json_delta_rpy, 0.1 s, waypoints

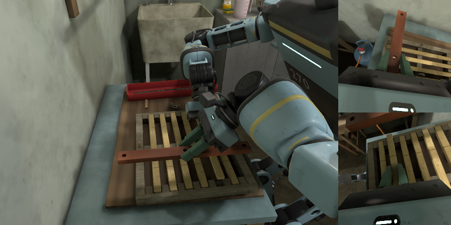R 411 42 74, 0 70 -71, 100 0 -1, 18. L 500 139 144, 71 -1 -71, -1 -100 0, 30. Base. Camera 583 540 539, -9 -82 -57, -99 12 -1

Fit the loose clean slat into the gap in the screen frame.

{"right": {"position": {"x": 0.4, "y": 0.2, "z": -6.9}, "rotation": {"roll": 0.0, "pitch": -0.1, "yaw": 0.1}, "grip": 0.00}, "left": {"position": {"x": -0.2, "y": -0.2, "z": 0.1}, "rotation": {"roll": -0.4, "pitch": 0.2, "yaw": 0.2}, "grip": 0.00}, "base": {"forward": 0.1, "left": -0.4, "turn_left": 0.0}}
